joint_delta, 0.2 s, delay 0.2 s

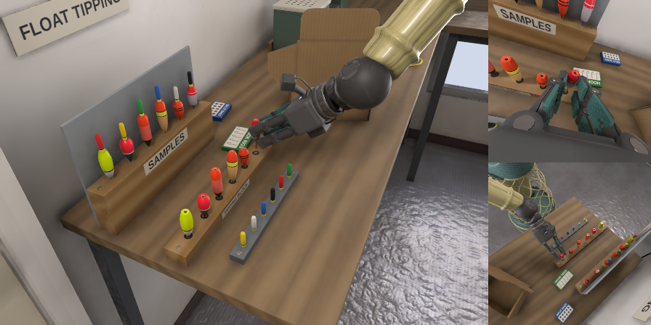R joints 144 33 15 120 -141 -36 119, 810 -312 887, 77 -10 -63, -13 -99 -1, 19. Torso joints 487. Camera 603 321 1333, 29 -73 -62, -94 -35 -3

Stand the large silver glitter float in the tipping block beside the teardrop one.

R493505504500491494504494
